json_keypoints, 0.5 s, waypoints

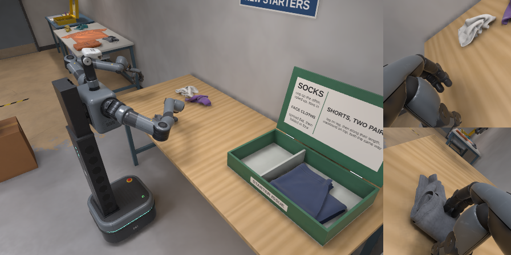R 487 -111 30, 2 18 -98, 17 97 18, 58, tips 16 10 124, 27 84 125, 6 84 125, -16 84 121. L 494 343 184, 0 0 -100, -100 -8 0, 47, tips 16 -15 124, 26 -78 125, 6 -78 124, -15 -78 121. Base. Camera -363 -1563 1076, 48 67 -56, 79 -61 -6
{"right": {"points": [484.7, -131.8, 148.3, 480.7, -148.2, 23.3, 493.5, -72.8, 37.2], "thumb": [16.4, 9.6, 123.9], "index": [26.9, 83.5, 124.7], "middle": [5.6, 84.1, 124.8], "ring": [-15.9, 83.5, 121.1]}, "left": {"points": [494.2, 342.9, 303.9, 461.0, 340.0, 183.9, 527.5, 345.4, 184.0], "thumb": [16.4, -15.1, 123.7], "index": [26.4, -78.2, 124.5], "middle": [5.6, -78.5, 124.5], "ring": [-15.4, -78.4, 121.1]}, "base": [0.0, 0.0, 0.000]}

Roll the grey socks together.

{"right": {"points": [484.7, -130.5, 142.9, 480.7, -147.3, 17.8, 493.6, -71.3, 31.7], "thumb": [16.5, 10.1, 123.9], "index": [26.9, 84.5, 124.7], "middle": [5.6, 83.5, 124.9], "ring": [-16.3, 83.7, 121.2]}, "left": {"points": [494.6, 342.8, 303.8, 461.1, 340.0, 183.8, 528.1, 345.0, 183.7], "thumb": [16.5, -15.6, 123.7], "index": [26.6, -78.3, 124.5], "middle": [5.6, -78.8, 124.5], "ring": [-15.0, -78.6, 121.1]}, "base": [-0.1, 0.0, 0.000]}
